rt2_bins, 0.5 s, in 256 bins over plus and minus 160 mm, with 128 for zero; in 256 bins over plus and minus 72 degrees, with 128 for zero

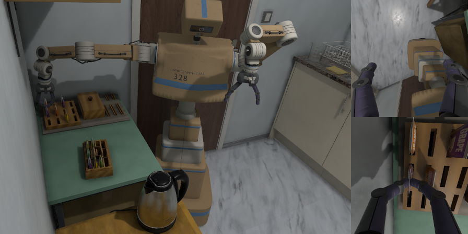R 152 -778 90, -7 -11 -99, -45 89 -7, 0, tips 0 -7 145, 0 7 146. L 352 208 339, 0 0 -100, 0 -100 0, 126, tips 0 75 146, 0 -74 147. Base. Camera 1469 -153 937, -84 5 -54, 0 99 10

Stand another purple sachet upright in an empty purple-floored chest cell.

0 145 147 181 129 127 127 255 128 128 128 128 128 128 128 128 128 128 128 128 0 128 128 128 128 128 128 128 128 128
